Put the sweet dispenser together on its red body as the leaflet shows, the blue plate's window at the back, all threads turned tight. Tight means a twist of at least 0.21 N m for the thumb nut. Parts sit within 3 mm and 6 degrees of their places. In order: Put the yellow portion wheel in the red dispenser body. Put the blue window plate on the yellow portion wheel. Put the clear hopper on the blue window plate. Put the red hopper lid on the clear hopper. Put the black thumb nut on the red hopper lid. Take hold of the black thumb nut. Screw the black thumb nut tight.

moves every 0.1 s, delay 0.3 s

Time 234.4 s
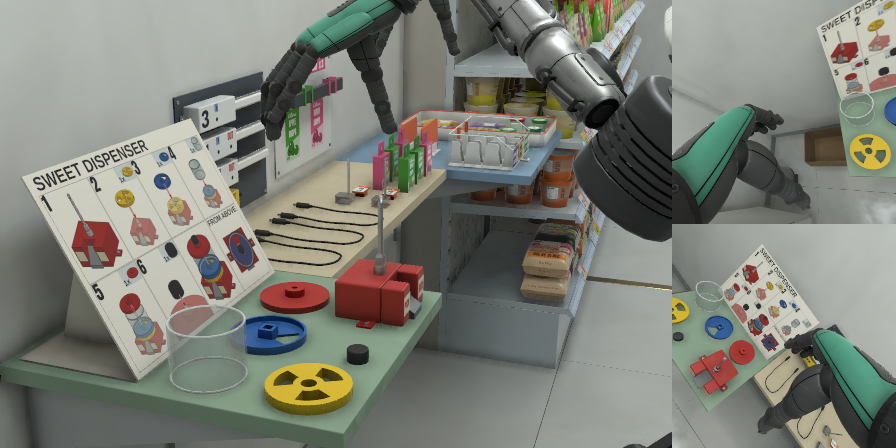C518 R530537582501600500400501495096t515488623i521606624m504606625r487607622l472604602e602554603 L499543469500600500600500506096t515512623i521394624m504394625r487393622l472396602e559537405

hold
B501498496
B503493485
R500500501 L500500501 B507487470
B510480455
B513474443
B514469433
B516467427
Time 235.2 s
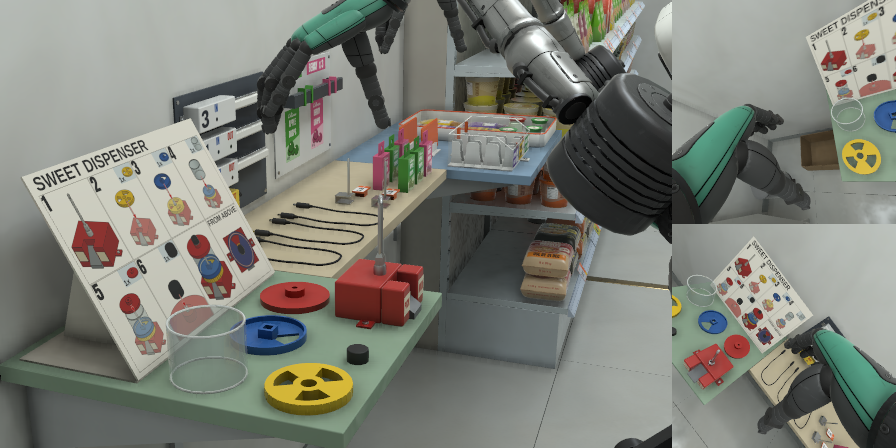C518 R534537590501600501400501500096t515488623i521606624m504606625r487607622l472604602e606554606 L497543479500600500600500500096t515512623i521394624m504394625r487393622l472396602e555537411

B516466424
B516466424
B515467427
B514470433
B512474443
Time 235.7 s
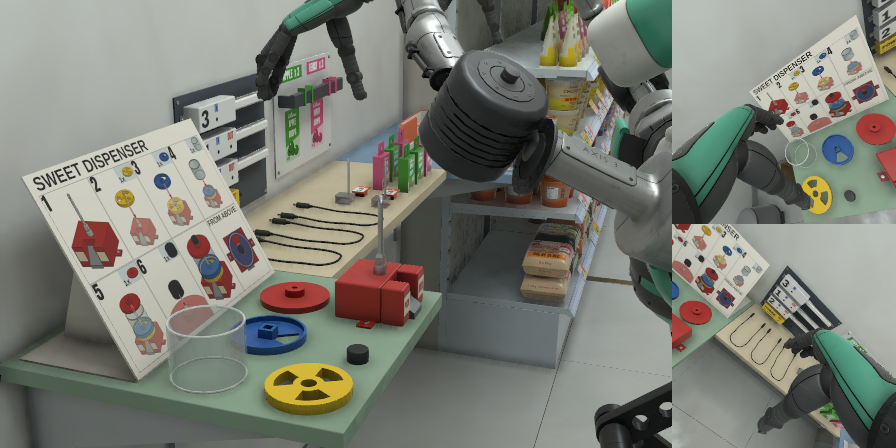C518 R557537630501600500403501525096t515488623i521606624m504606625r487607622l472604602e629554626 L493544532500600500597499475096t515512623i521394624m504394625r487393622l472396602e534537448

B510480456
B507487470
B503494485
hold
hold
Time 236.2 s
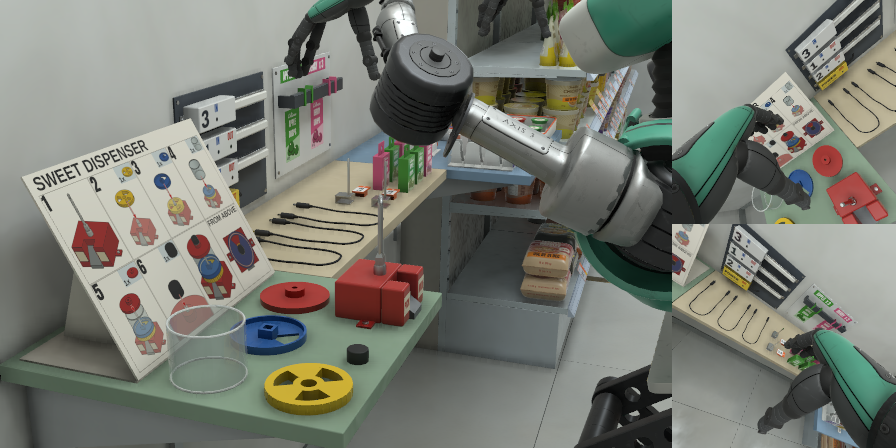C518 R583537656501600499410501543096t515488623i521606624m504606625r487607622l472604602e655554639 L501544572500600499590499457096t515512623i521394624m504394625r487393622l472396602e523537486

hold
hold
hold
hold
hold
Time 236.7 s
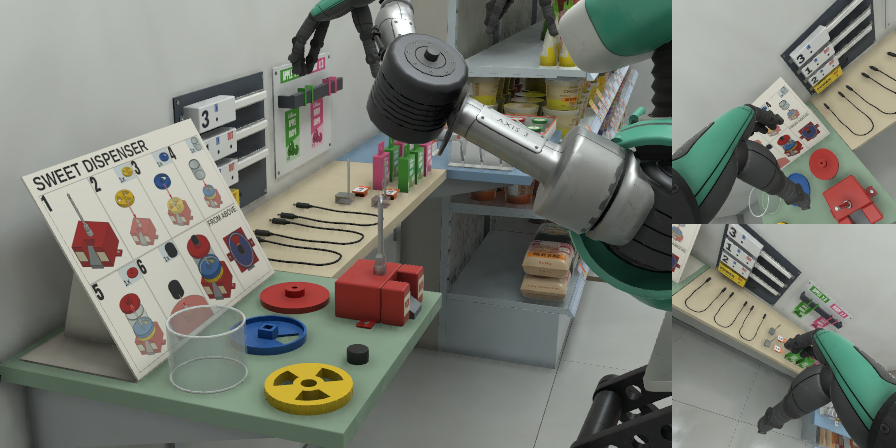C518 R586537658501600500411501546096t515488623i521606624m504606625r487607622l472604602e659554639 L502543576500600500589500454096t515512623i521394624m504394625r487393622l472396602e522537491

hold
hold
Li499500500m500513500r500505501
Li496500500m500539491r500528499l501515506
Li495500500m501556468r501560478l505546502
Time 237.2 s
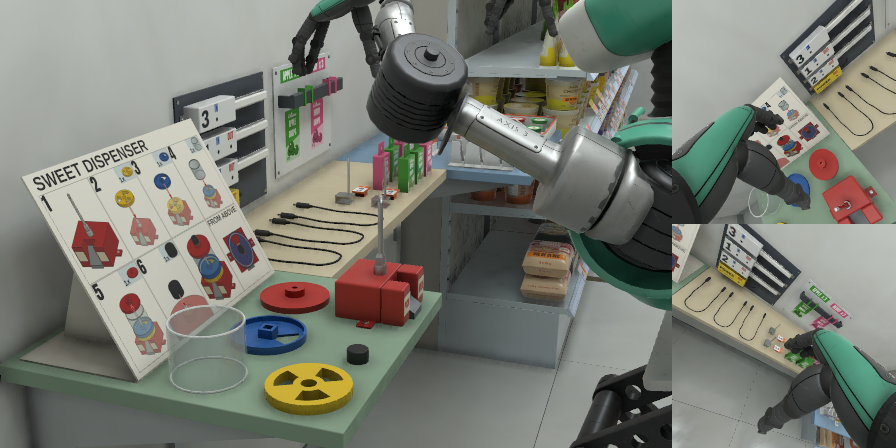C518 R586537658501600500411501546096t515488623i521606624m504606625r487607622l472604602e659554640 L502543576500600500589500454096t515512623i521394624m504394625r487393622l472396602e522537491

Li496500500m502545454r502558452l507563477
Lm502522461r504533448l506546454
Lr502507467l503517460
Ll501500479
Lm500500498r500500498
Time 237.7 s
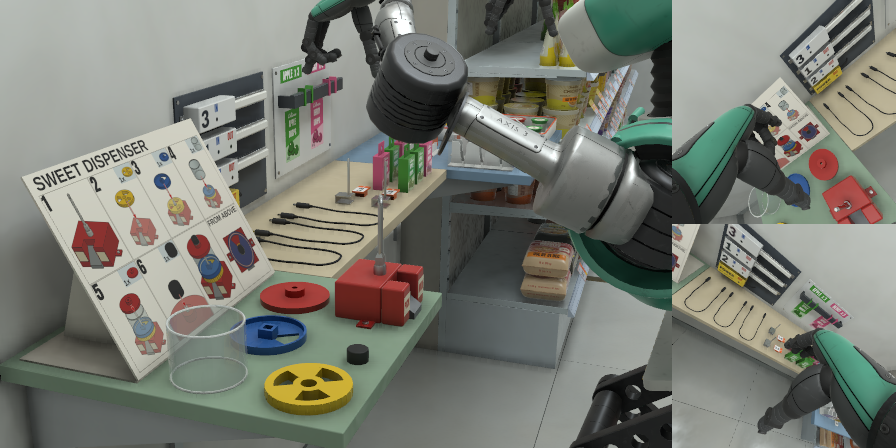C518 R586537658501600500411501546096t515488623i521606624m504606625r487607622l472604602e659554640 L502543576500600499589500454073t515512623i516395624m505454587r490458587l477455593e522537491

L500502497t500496501i499507501r500500499l501500497
L499506492501500500500t500495501l500500498
L499513484502499499500t500496501
L498520476503499498500t500496501i500503501
L497526469504499498500i500501500
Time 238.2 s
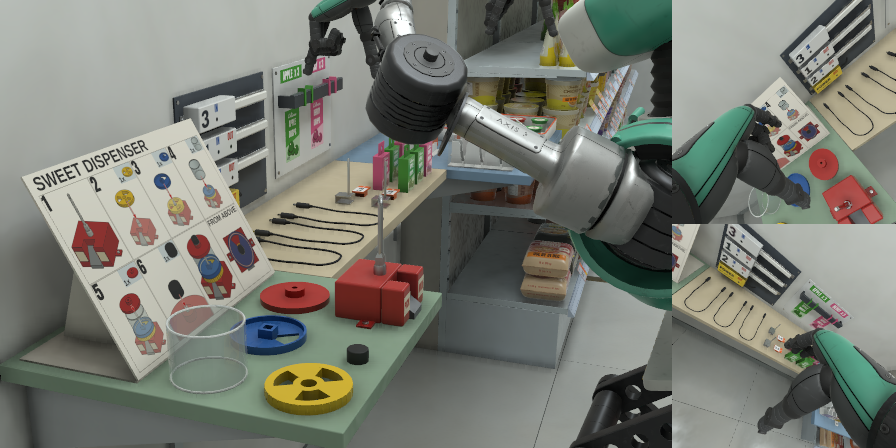C518 R586537658501600500411501546096t515488623i521606624m504606625r487607622l472604602e659554640 L502544576500600499589500454070t515511623i516397624m506456575r490460567l479461561e522538490

L496530463505499498500t500497500
L496533459505499498500i500499500
L496535457505499497500
L496535457505499497500
L496535458504499497500
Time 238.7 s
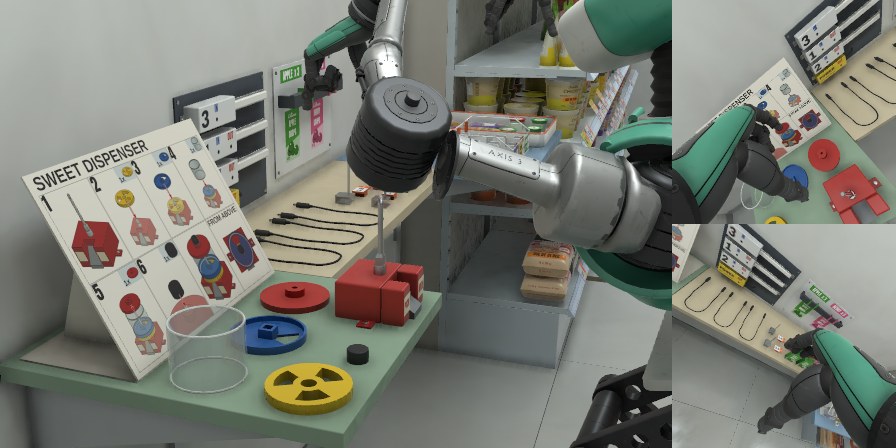C518 R586537658501600500411501546096t515488623i521606624m504606625r487607622l472604602e659554640 L501556561502600507590501456060t515504625i515403625m506456575r490460566l478461560e516547474

L496535458504499497500
L496535458505499497500
L496535458505499497500
L497535458505499498500
L497535458505498498500
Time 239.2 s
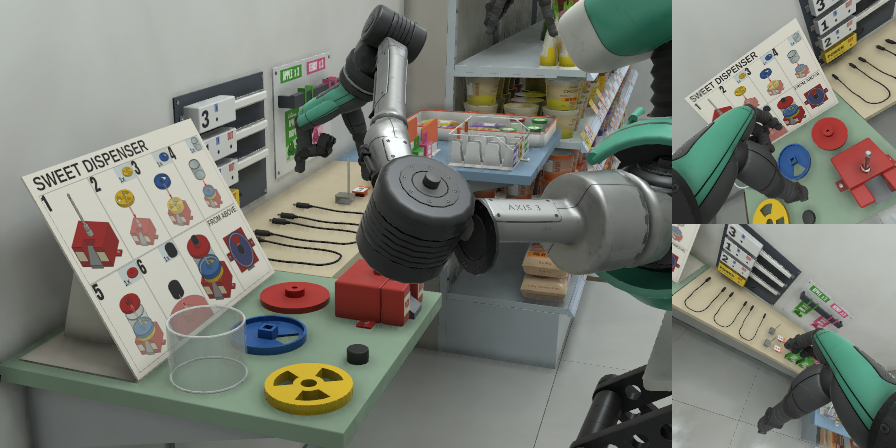C518 R586537658501600500411501546096t515488623i521606624m504606625r487607622l472604602e659554640 L499575540507599516591500458060t515504624i515402625m506456575r490460566l478461560e518562446

L496535458505498498500
L496535458505499497500
L496536458505499497500
L496536459505499497500
L496537460505499498500
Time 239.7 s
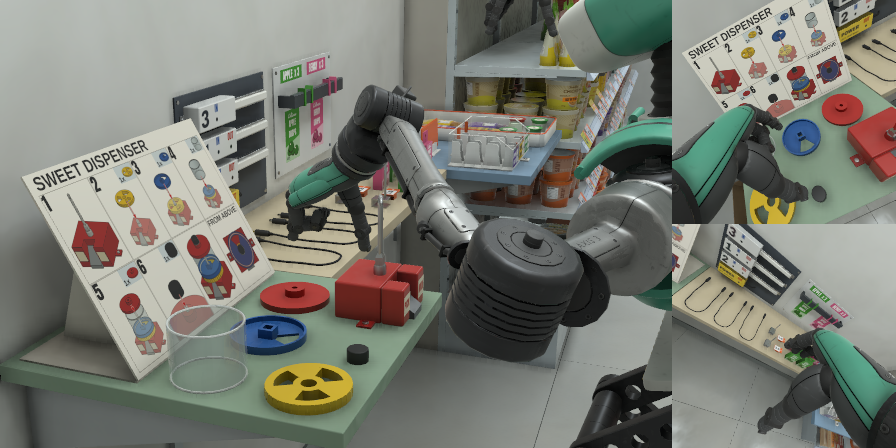C518 R586537658501600500411501546096t515488623i521606624m504606625r487607622l472604602e659554640 L497593519510596525592501460060t515504624i515402625m506456575r490460566l478461560e536569419

L496536462505499498500
L496533467504498498500e530494489
L497528475504498498500
L498522484503499499500
L499515491
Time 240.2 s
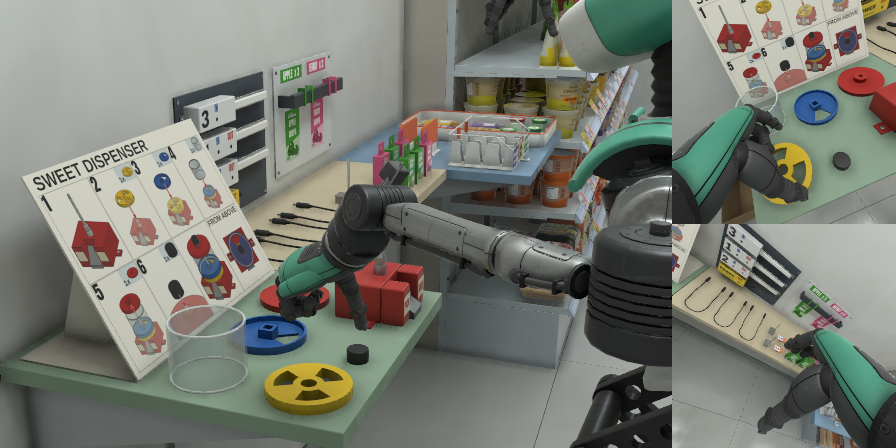C518 R586537658501600500411501546096t515488623i521606624m504606625r487607622l472604602e659554640 L495612498514593534592500462060t515504624i515402625m506456575r490460566l478461560e560564404

L500507496
L500502500500500500500
hold
hold
hold
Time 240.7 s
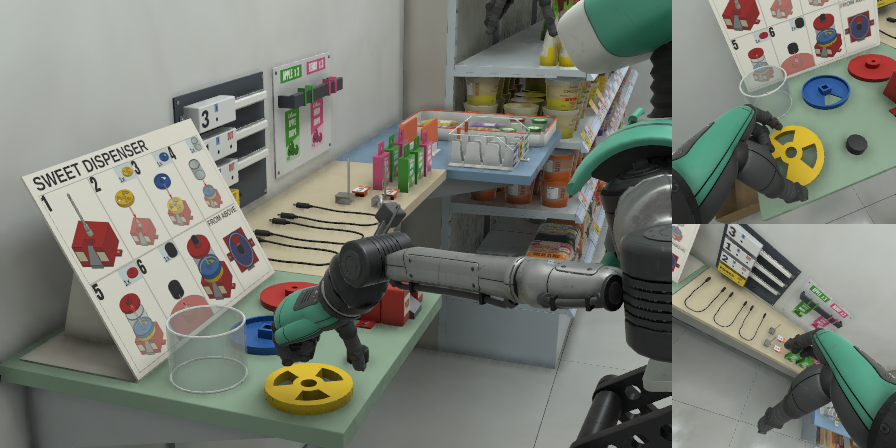C518 R586537658501600500411501546096t515488623i521606624m504606625r487607622l472604602e658554640 L494620492515592538593500463060t515504624i515402625m506456575r490460566l478461560e566562403

L501499500
hold
hold
L500499500
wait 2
L500505501
L501512502
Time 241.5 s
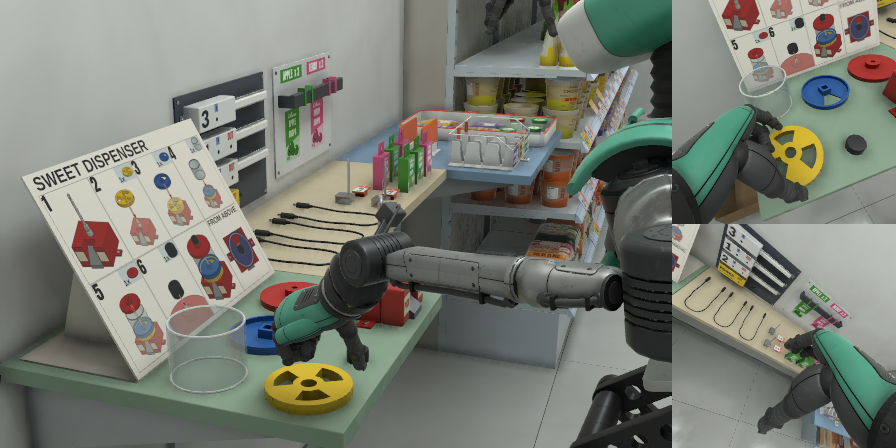C518 R586537658501600500411501546096t515488623i521606624m504606625r487607622l472604602e658554640 L494620493515591538593500463060t515504624i515402625m506456575r490460566l478461560e566562403

L501519502
L501522501501500499500
L500519500
L500515500t500497500i500503500
L500508500t500491500i500508500
L500504500t500488500i500512500
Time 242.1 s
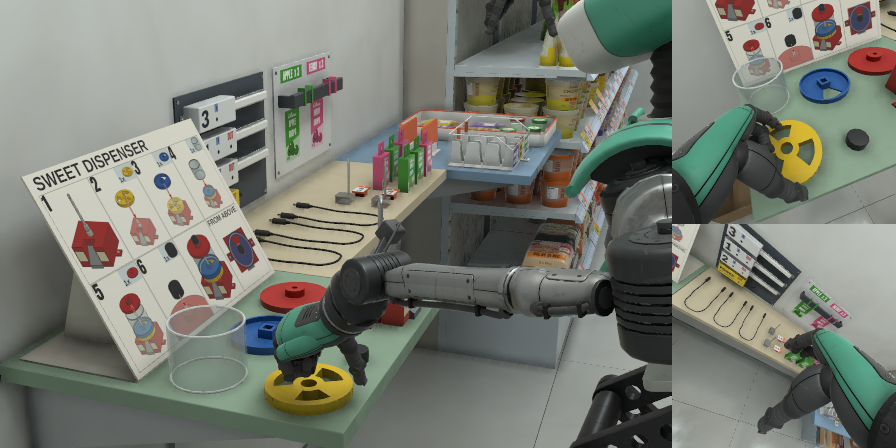C518 R586537658501600500411501546096t515488623i521606624m504606625r487607622l472604602e658554640 L495627493515591538593500463060t515504624i515402625m506456575r490460566l478461560e564563403

Lt499499500i500501500
Lt500494501i501505501m500500499r500500499l500500499
Lt500485501i501514501m500500497r500500497l501500497
Lt501477500i501522500
Lm500500497r500500497l501499497
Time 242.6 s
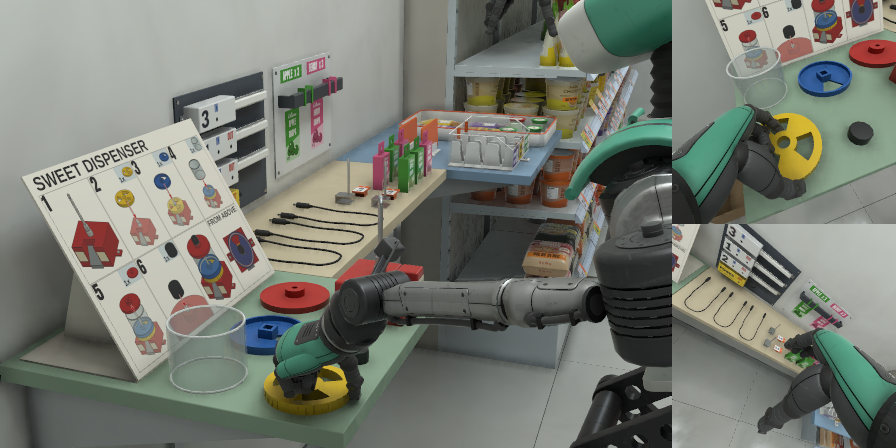C518 R586537658501600500411501546096t515488623i521606624m504606625r487607622l472604602e658554640 L495631494515591538593500463050t515497624i515409625m506456575r490460566l478461560e563563404

Lt500479498i501521499m500500497r500500497l501500497
Lm500500497r500500497l500500498
Lm500500497r500500497l500500498
L500500499m500500497r500500497l500500498
hold
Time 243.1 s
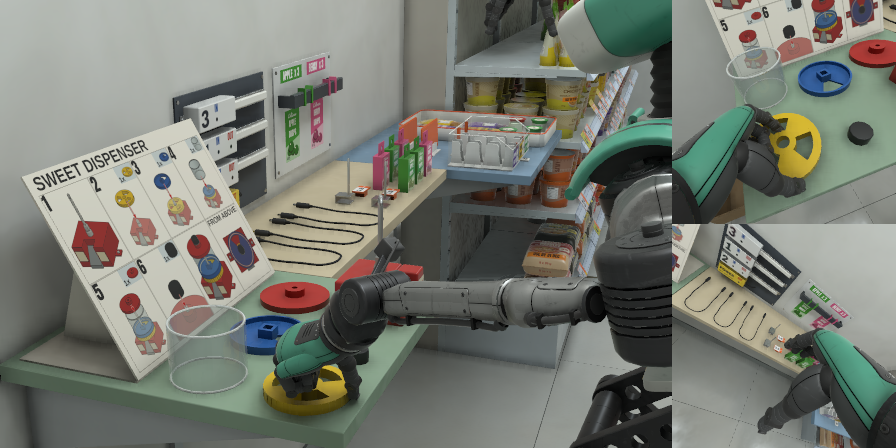C518 R586537658501600500411501546096t515488623i521606624m504606625r487607622l472604602e658554640 L495631494515591538593500463047t516495625i515410626m506456571r490460562l479460556e563563404

Lt502479499m500500497r500499498l500499498
hold
Lm500500497
Lt501479499m500499498r499499499l500499499
L501496500
L501488500
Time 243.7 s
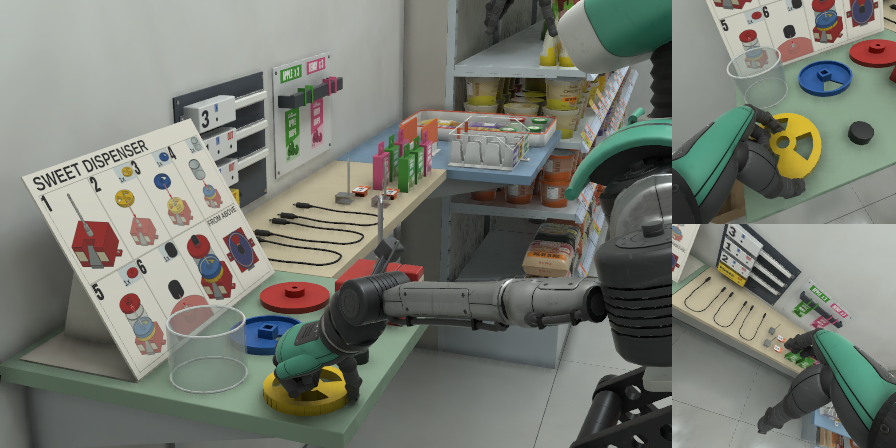C518 R586537658501600500411501546096t515488623i521606624m504606625r487607622l472604602e658554640 L494631493515591538593500463047t515495625i515411626m506456565r491459557l479459552e563563403

L502478505r500498499
L505470513
L508464522
L511460530
L513459534
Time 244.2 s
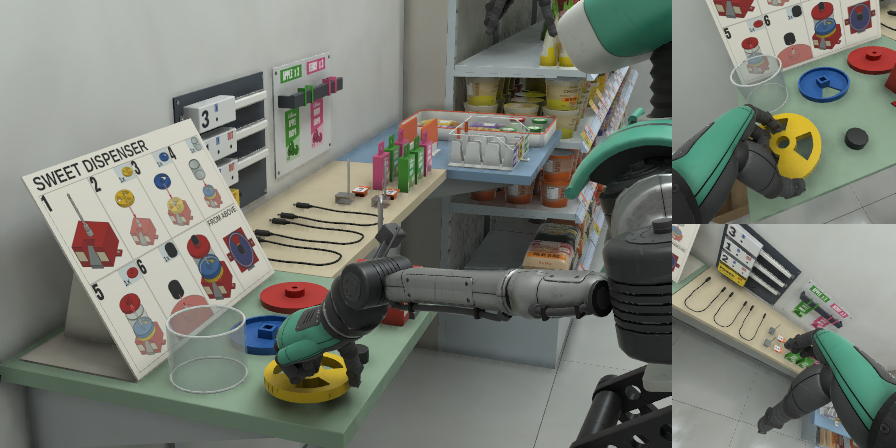C518 R586537658501600500411501546096t515488623i521606624m504606625r487607622l472604602e658554640 L495627494515591538593500463048t515495625i515411626m506455563r490458556l478459551e564563403

L514460536
L514460537
L515461537
L515462538
L515464540e456505529
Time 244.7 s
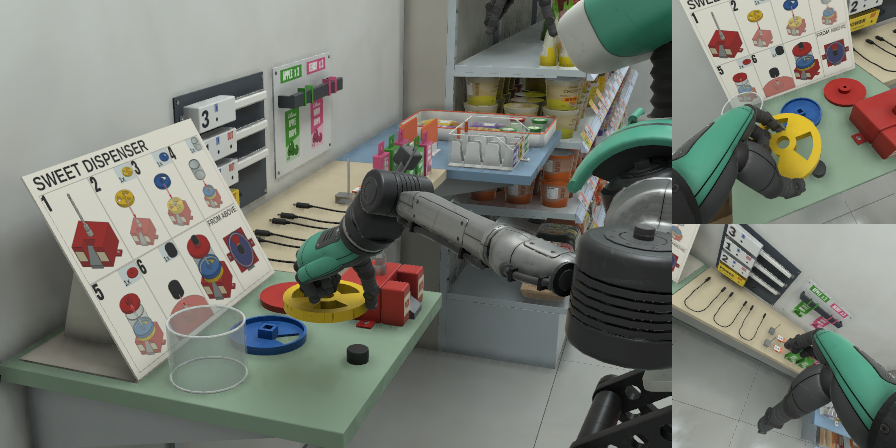C518 R586537658501600500411501546096t515488623i521606624m504606625r487607622l472604602e658554640 L501605510515591538593500463048t515495625i515411626m506455563r490457556l478459551e557565406

L516468542e455501536
L517471544501501500500
L519477546
L519481548
L518488547
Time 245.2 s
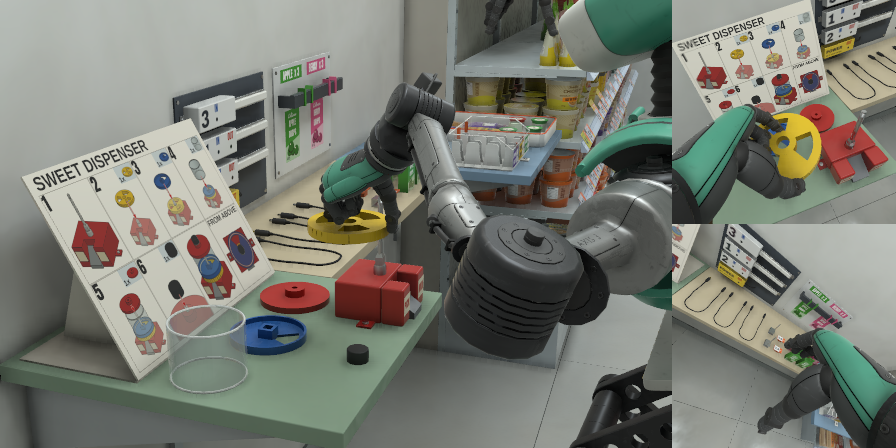C518 R586537658501600500411501546096t515488623i521606624m504606625r487607622l472604602e659554639 L509587531515591538593500463048t515495625i515411626m506455563r490457556l478459551e536568419

L516494543
L514499534e484495537
L511502524e491495525
L506502514
hold
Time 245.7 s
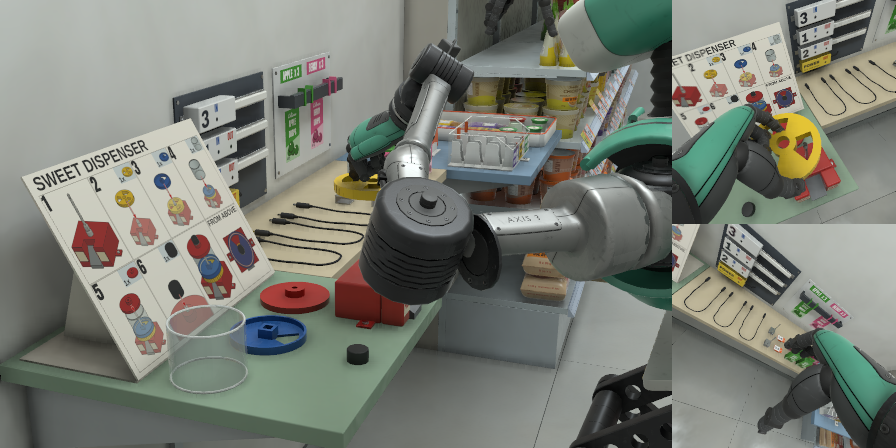C518 R586537658501600500411501546096t515488623i521606624m504606625r487607622l472604602e659554640 L517580552516591538593500463048t515495625i515411626m506455563r490457556l478459551e518567445

hold
hold
L500499500
L501503501
L502511502499500501500
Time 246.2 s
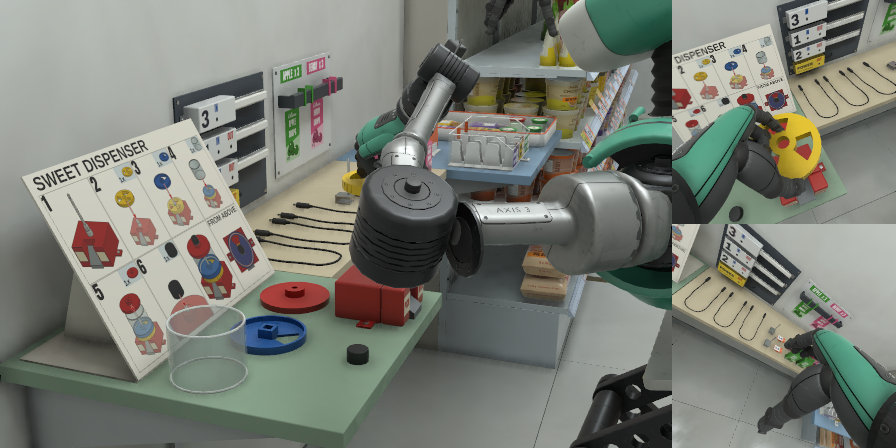C518 R586537658501600500411501546096t515488623i521606624m504606625r487607622l472604602e659554640 L520581559516591539593500463048t515495625i515411626m506455563r490457556l478459551e516565452

L502523501
L501533501
L500540500
L500542500
L500538499
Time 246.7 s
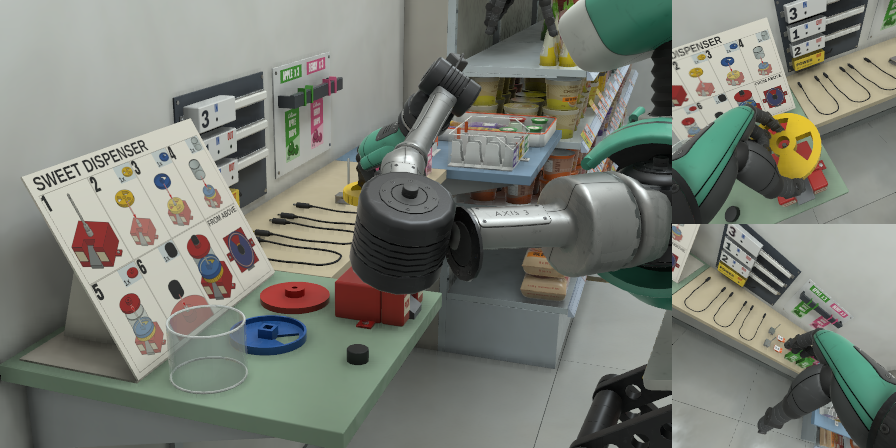C518 R586537658501600500411501546096t515488623i521606624m504606625r487607622l472604602e659554640 L521586560515591538593500463048t515495625i515411626m506455563r490457556l478459551e516567452

L500530499
L500522500
L500518500
L500516500
L500514499
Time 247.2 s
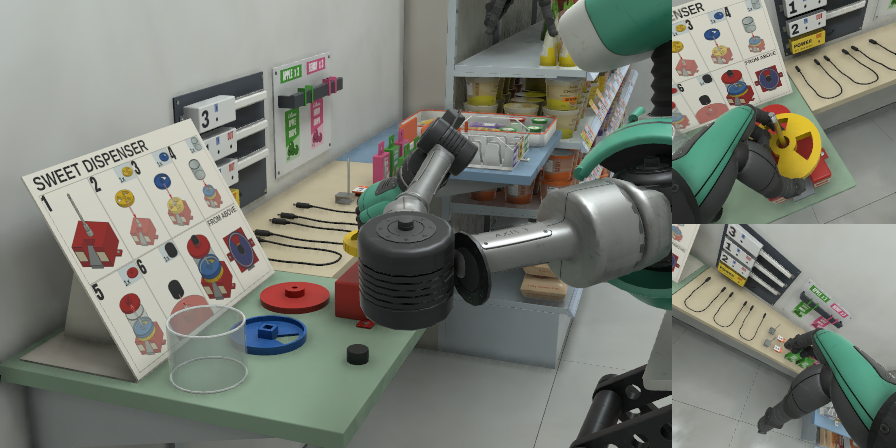C518 R586537658501600500411501546096t515488623i521606624m504606625r487607622l472604602e659554640 L521606560515591538593500462048t515495625i515411626m506455563r490457556l478459551e517576449

L500512499
L500511500
L500509500
hold
hold
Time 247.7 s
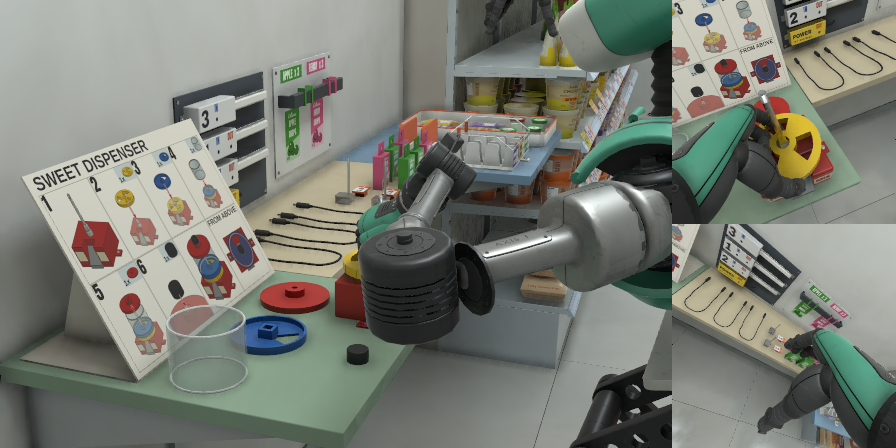C518 R586537658501600500411501546096t515488623i521606624m504606625r487607622l472604602e659554640 L521614560515591538593500462048t515495625i515411626m506455563r490457556l478459551e517579448

hold
Lt500489500i500510500
Lt500499500i500500501
Lt500501500i500499500
Lt500502500i500499500
Lt500502500i500499500
hold
L500496500t500506500i500495500m500501502r500501502l500501501
L500489499500499500500m500501506r500502504l500501503
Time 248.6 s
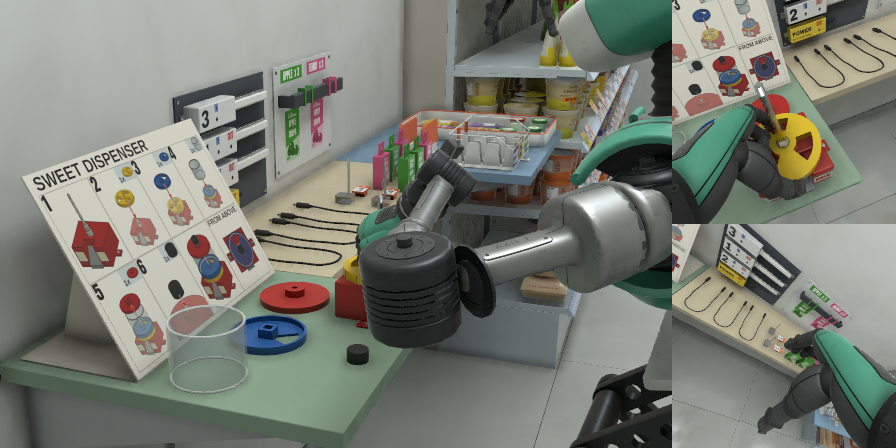C518 R586537658501600500411501546096t515488623i521606624m504606625r487607622l472604602e659554640 L521616560515591538593501463052t516498624i515408626m506455563r490457556l478459551e518580448

L498484494500494500500t500493500i500503499m500501511r500503510l501502508
L494484486499487500500t500488500i500510499
L488488480499480499500i500509500
L483492478499474499500t500490500i500510500e498492502
L478495479498471499500t500490500i500512500
L475497481498471499500t500497500i500504500m500500499
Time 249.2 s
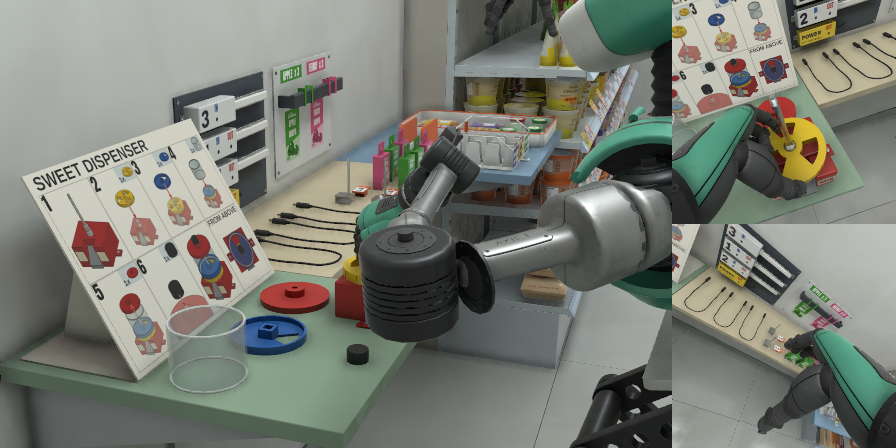C518 R586537658501600500411501546096t515488623i521606624m504606625r487607622l472604602e659554640 L519611557511591539596500471047t516495625i515410626m506457573r490460565l479461558e517578448

L472500483498471499500t500502500i500501500m500501500
L470503485498471499500t500498500i500503500m500501500
L468505487498471499500m500500501e495497516
L467507488498471499500m500499500e495489517
L466507488498471500500t500496499i500505499e495484517
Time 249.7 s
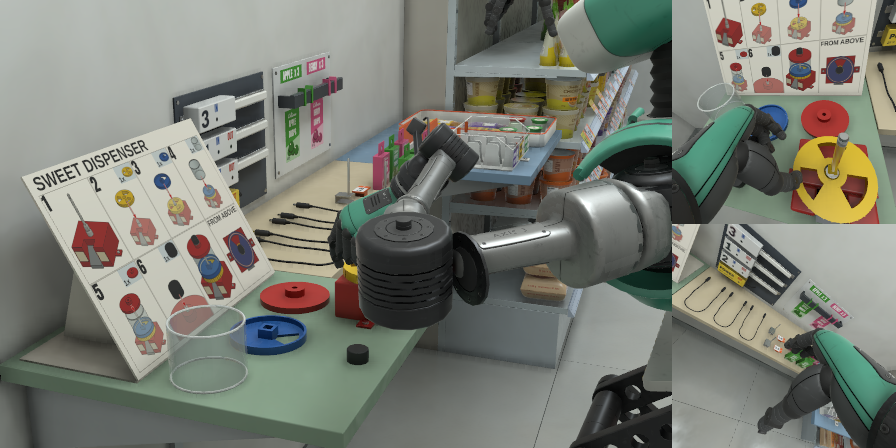C518 R586537658501600500411501546096t515488623i521606624m504606625r487607622l472604602e659554640 L507609547494592538598498519033t516487625i515421626m506456574r490460566l479461559e516576451

L467508489498471500500t500489498i501512498m500500497r500499498l500500498e495483519
L468509490498471499500t500499500i500499500m500501500r500499500l500500501e496484521
L469510491498471499500t499502501m500500501l500500501e497484523
L473511492499473499500r500500501e498485523
L478513493499477499500e498487522
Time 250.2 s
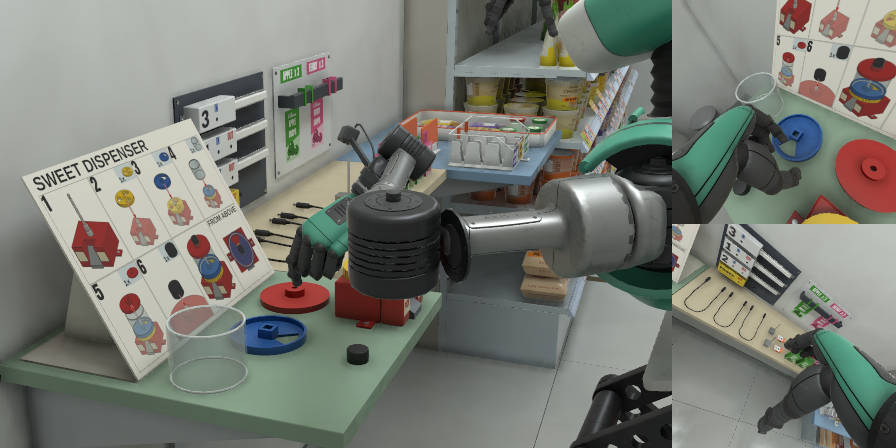C518 R586537658501600500411501546096t515488623i521606624m504606625r487607622l472604602e659554640 L490613540478594528576498565022t516480624i516429625m506456574r490460566l479461559e514571459

L485511495499482500500e499490519
L491509497499486500500e500493514
L496506499499491500500
hold
hold
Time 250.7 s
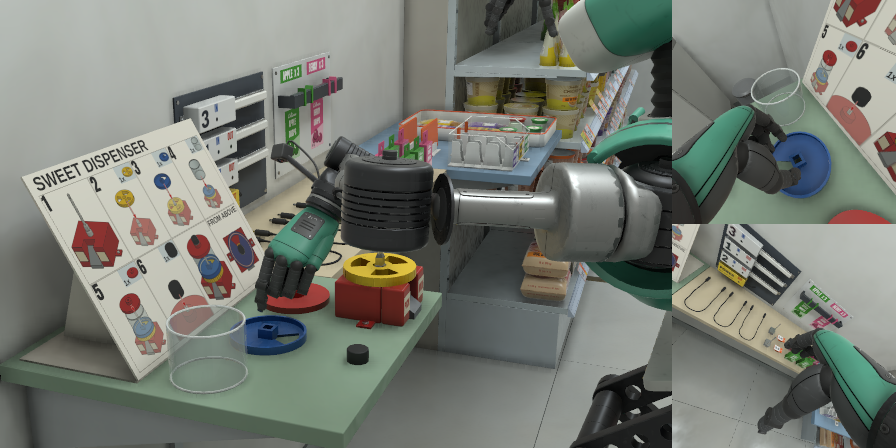C518 R586537658501600500411501546096t515488623i521606624m504606625r487607622l472604602e659554640 L477619536470594514540499592026t515482625i515425625m506456575r490459566l479461560e513564470

hold
L501505500501501500500
L502511501e500498500
L502517501500501500500e500496504
L501518501500501500500e500495505
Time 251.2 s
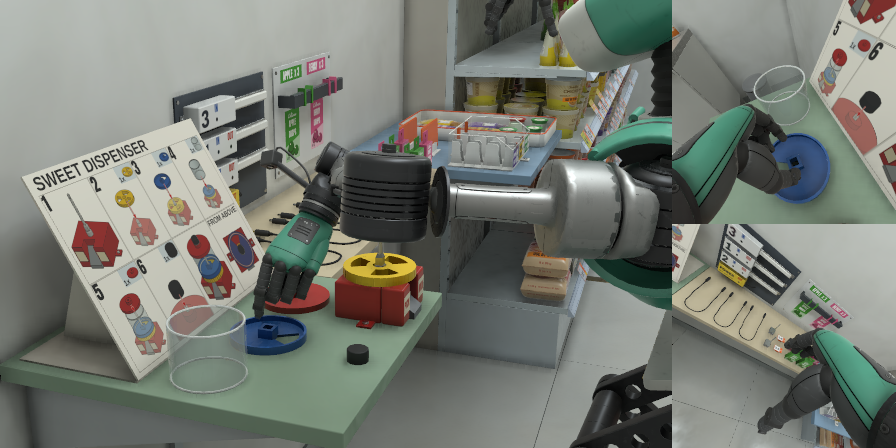C518 R586537658501600500411501546096t515488623i521606624m504606625r487607622l472604602e659554640 L475620536469595511533500594026t515482625i515425625m506456575r490459566l479461560e513563473

L501516500500501500500e501495503
L501512499t500495500i500502500e501496502
L500506500t500489500i500508500
L500504500t500486500i500512500
Lt500489499i500512500
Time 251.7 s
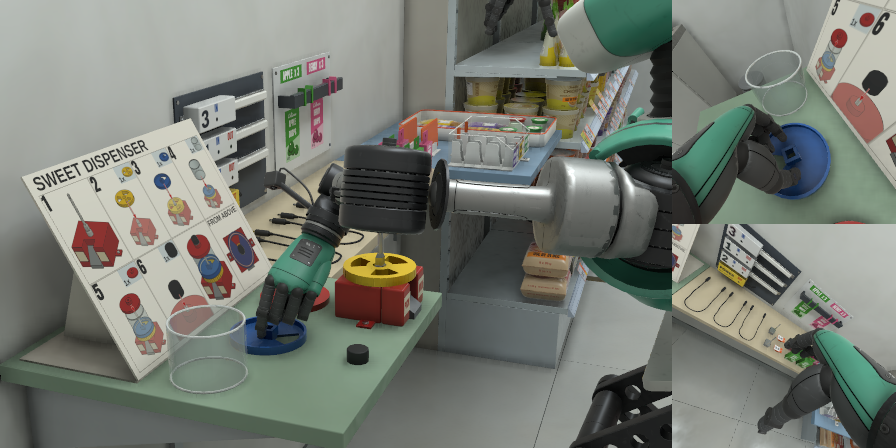C518 R586537658501600500411501546096t515488623i521606624m504606625r487607622l472604602e659554640 L476628536470595511534500594026t515482625i515425625m506456575r490459566l479461560e513562474

L500500500t500495500i500505500
Lt500496499i500504499
Lt501488496i502511496m500500497r500500498l500500498
Lt502480493i503519493r500500497
Lt502479492i503521492m500500497r500500497l501500497
L500498500t502479492m500500497r500500497
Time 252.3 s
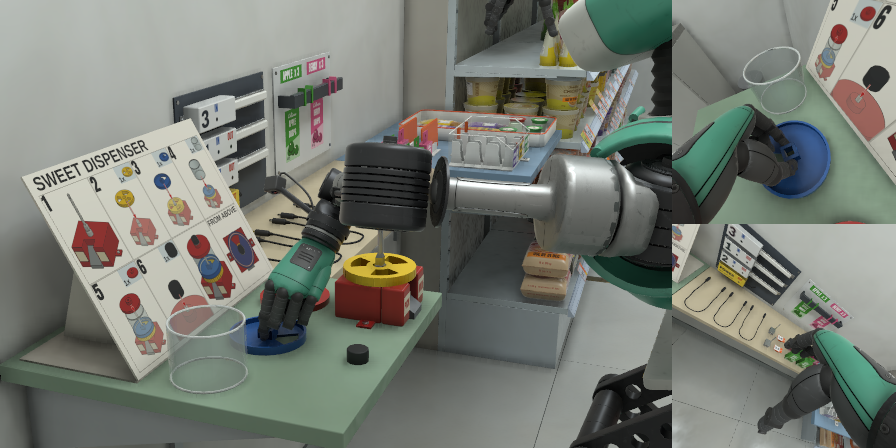C518 R586537658501600500411501546096t515488623i521606624m504606625r487607622l472604602e659554639 L476630536469594512534500594009t515470625i515435626m506456575r490459566l479461560e513562475

L502492500500498500500m500500497r500500497l501499497
L505484499500494500500m500500497r500500497e501489504
L510477499500488500500m500500497r500500497l500500498e503479510
L514474499500481500500m500500497r500500497l500500498e505475516
L518470500500475500500e508471520
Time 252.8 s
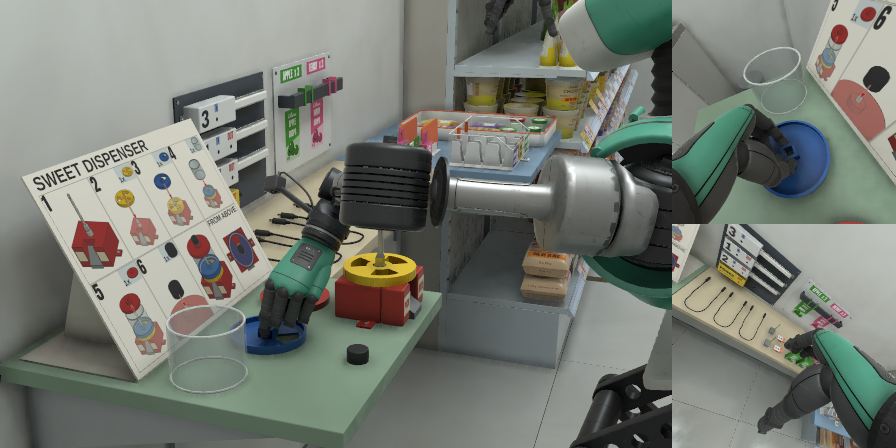C518 R586537658501600500411501546096t515488623i521606624m504606625r487607622l472604602e659554639 L476629536469595511534500594007t515468624i515436625m506456570r490459562l479460556e513561475

L520468500500472499500m500500497r500499498l500499498e509473521
L520468501500471499500e510474520
L518470501500470500500e512476520
L517471502500470500500m500499498r499499499l500499499e512478520
L517473503500470499500e513480517
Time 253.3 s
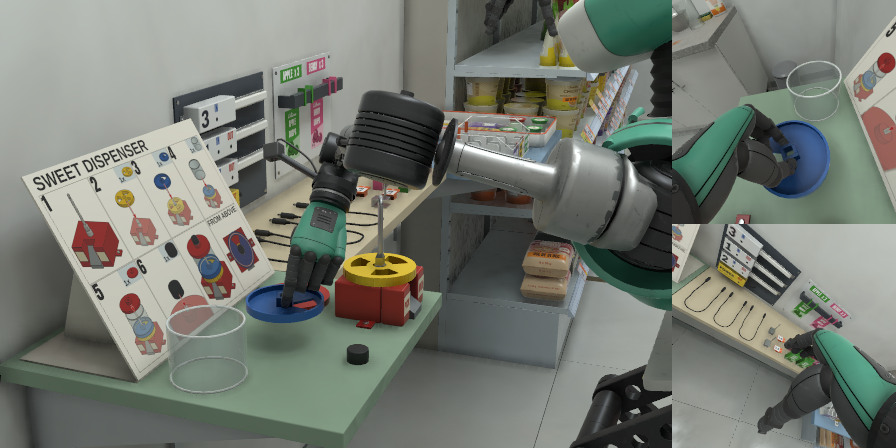C518 R586537658501600500411501546096t515488623i521606624m504606625r487607622l472604602e659554640 L484616535467594500500499600007t515468624i515436625m507456566r490459558l479460553e516549482

L517473504500471499500e513481517
L516475504500471500500r500499499e513483515
L515477505500471500500e515482516
L515479506500471500500e516483516
L514479507500471500500e515485515
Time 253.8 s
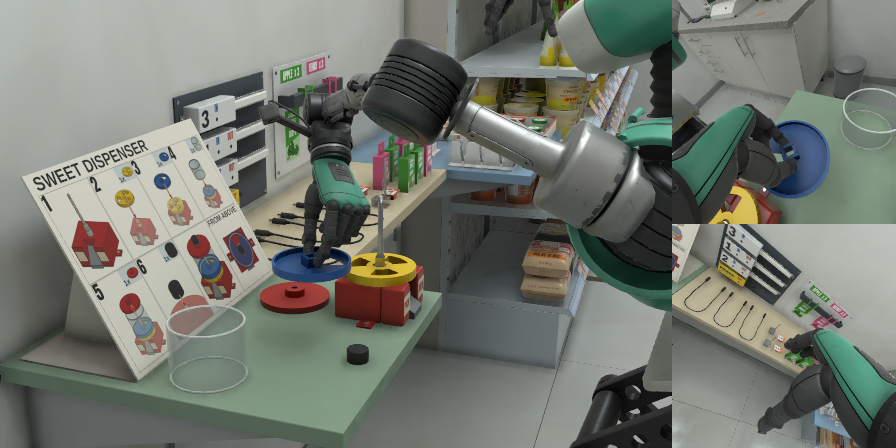C518 R586537658501600500411501546096t515488623i521606624m504606625r487607622l472604602e659554640 L493601536472595484449500586008t515468624i515436625m507455563r490458557l478458551e522538492

L513481507500471499500e514488512
L512482508500471499500e511491509
L512484508500471499500e505495502
L512486508500471500500e496500493
L511487509501471500500e491503485
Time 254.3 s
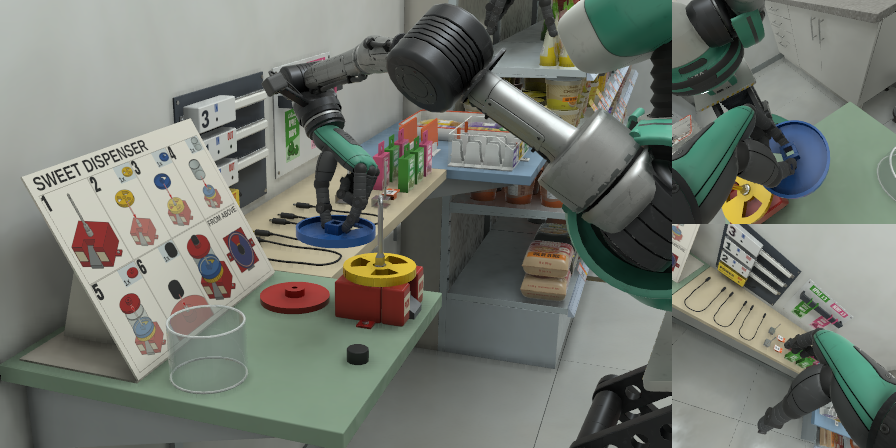C518 R586537658501600500411501546096t515488623i521606624m504606625r487607622l472604602e659554640 L501590538483594471413499550008t515468624i515436625m507455563r490457556l478458551e530529499

L510490510501471500500e488506482
L509490511500471500500e488507480
L509490511500471499500e490505478
L509492511500470499500e490505476
L508494512500470500500e491504475
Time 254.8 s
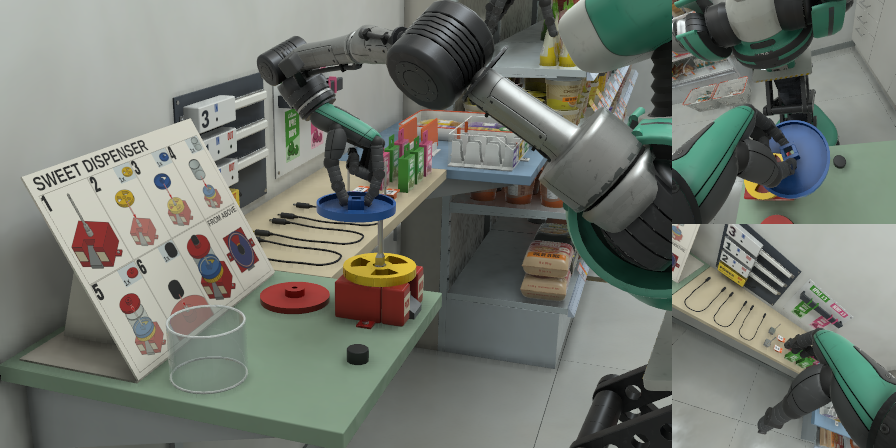C518 R586537658501600500411501546096t515488623i521606624m504606625r487607622l472604602e659554640 L507583543499594467400499500008t515468624i515436625m507455563r490457556l478458551e528529496

L507495513500471500500e493504474
L507496514501471500500e496499476
L507498514501471500500e498497477
L506498515500471500500e501495478
L506501515500471500500e500498477
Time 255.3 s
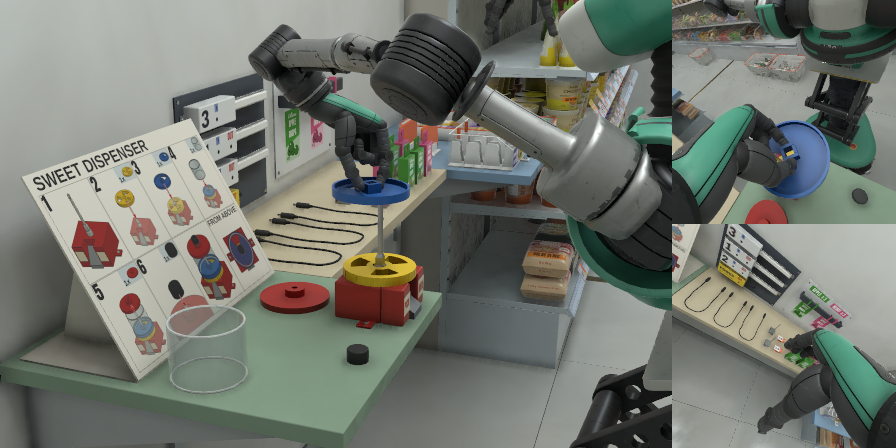C518 R586537658501600500411501546096t515488623i521606624m504606625r487607622l472604602e659554640 L512580550516594470413499450008t515468624i515436625m507455563r490457556l478458551e524532484

L505501515501474500500e501498478
L504501513501477500500e502497482
L503502509500483500500
L502501507500488500500
hold
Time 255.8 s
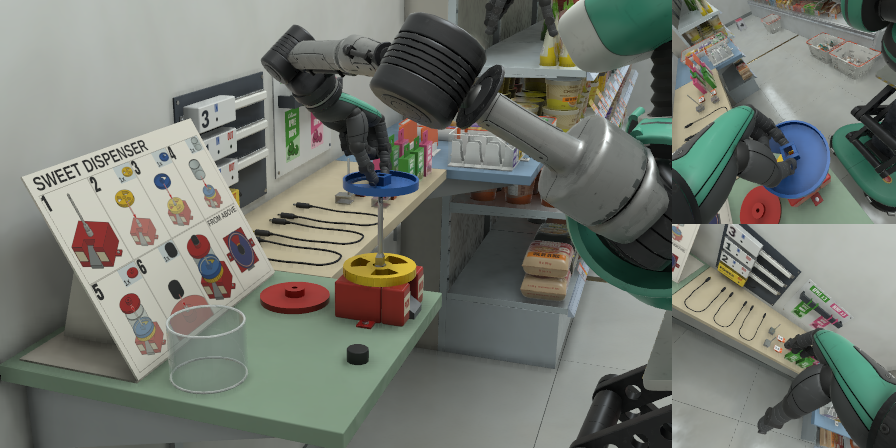C518 R586537658501600500411501546096t515488623i521606624m504606625r487607622l472604602e659554640 L515579558528594482448499414008t515468624i515436625m507455563r490457556l478458551e523530473

L500500501500498500500
hold
hold
L499503500503501501500
L497508500505502501500
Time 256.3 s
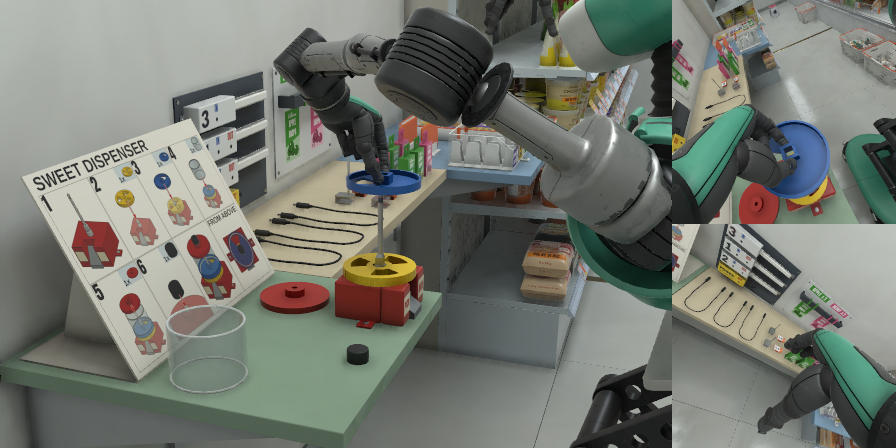C518 R586537658501600500411501546096t515488623i521606624m504606625r487607622l472604602e659554640 L516580561531594487466499406008t515468624i515436625m507455563r490457556l478458551e524529470

L497512500
L499513500
L501508500
L501503500
hold
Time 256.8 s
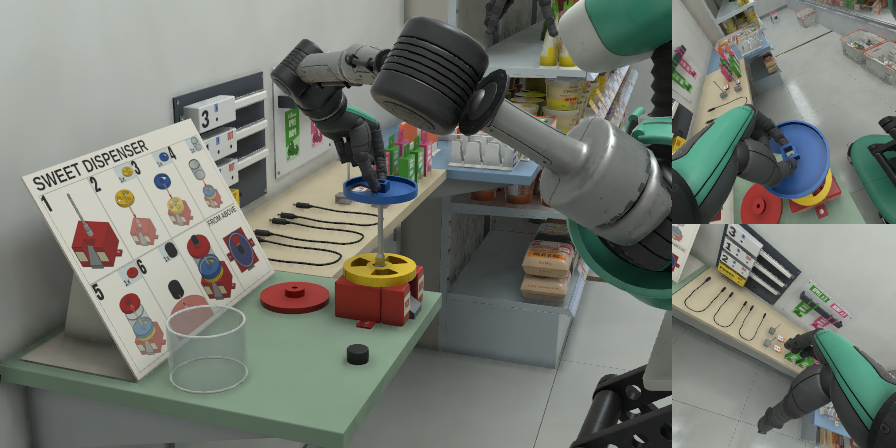C518 R586537658501600500411501546096t515488623i521606624m504606625r487607622l472604602e659554640 L515584562531595491464503407008t515468624i515436625m507455563r490457556l478458551e523531469

hold
L499508500
L499517500
L500528500499500500500
L500533500498501500500
L500535501498501500500
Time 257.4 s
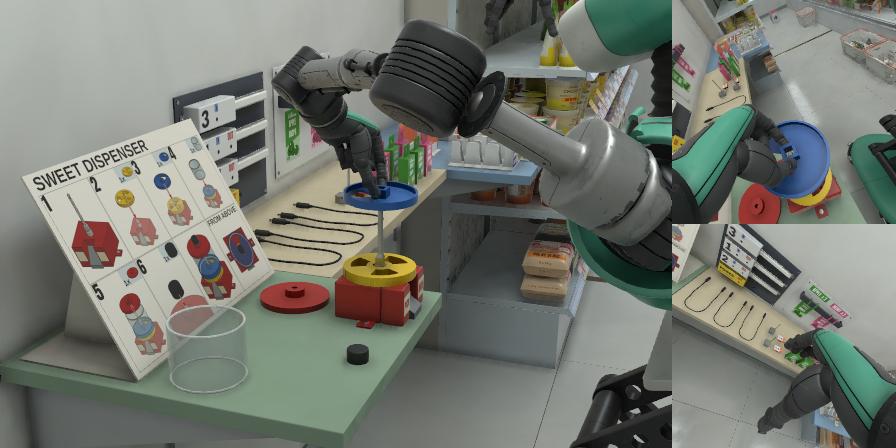C518 R586537658501600500411501546096t515488623i521606624m504606625r487607622l472604602e659554640 L515586562530595491464503407008t515468624i515436625m507455563r490457556l478458551e523532469

L500531501t501480493i504521492
L501523500499500500500
L500516499
L500513500
L500513500500498500500t502486496i501515495
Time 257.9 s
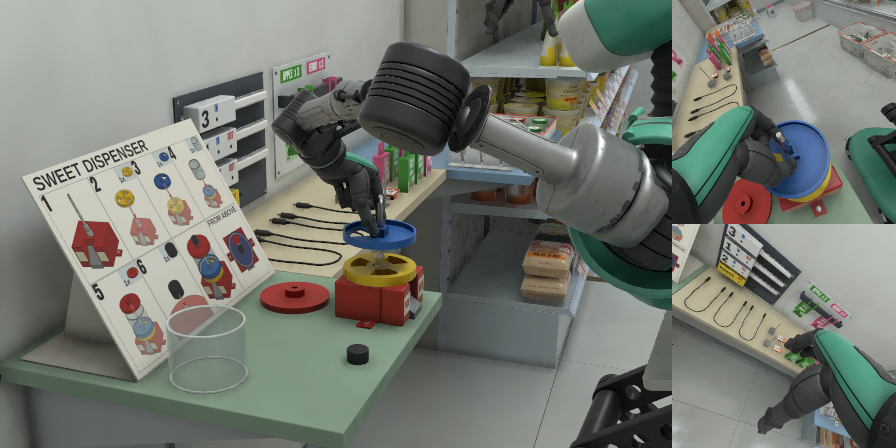C518 R586537658501600500411501546096t515488623i521606624m504606625r487607622l472604602e659554640 L515601562530595489463501407008t515468624i515436625m507455563r490457556l478458551e520538471

L500512500500497501500t502492498i500510497e497507497
L499510499500496501500e497508493
L500506499
hold
hold
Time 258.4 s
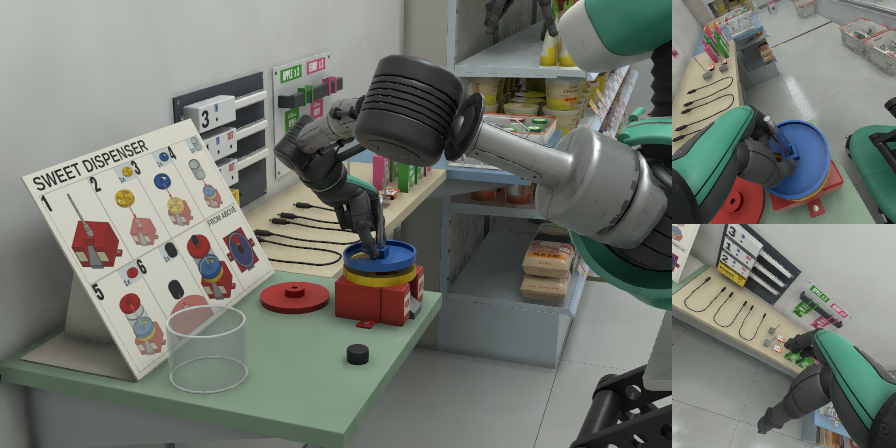C518 R586537658501600500411501546096t515488623i521606624m504606625r487607622l472604602e659554640 L515610562531595488465500406008t514469624i515436625m507455563r490457556l478458551e518541471

Lt501495499i501505499
Lt499500500i500501500
Lt500501500i500499500
Lt500502500i500499500
Lt500502500i500498500
Lt500503500i500498500
Lt500505500i500496500
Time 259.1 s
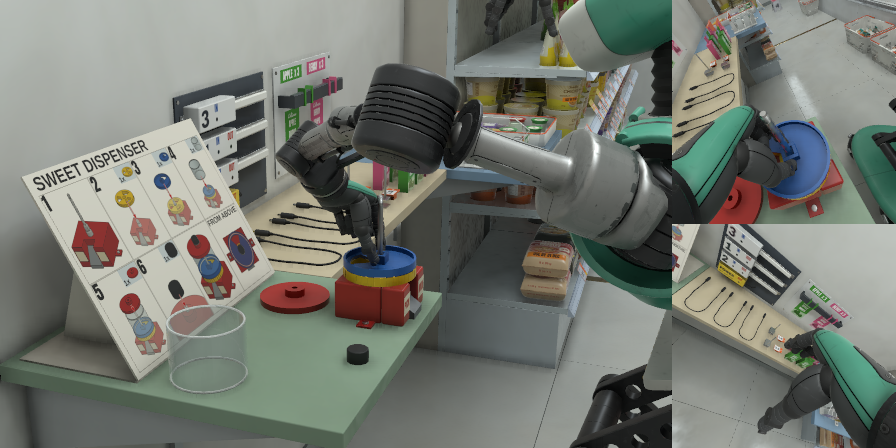C518 R586537658501600500411501546096t515488623i521606624m504606625r487607622l472604602e659554640 L515612562530595489467500406011t514470624i515434625m507455563r490457556l478458551e518542470

Lt500505500
Lt500504500
Li500498500
L500496500t500508500i500494500m500501504r500500503l500502502
L499489500i500496500m500501506r500501504l501503503
L492483500501500501500i500495500m500500506r500502507l501502505
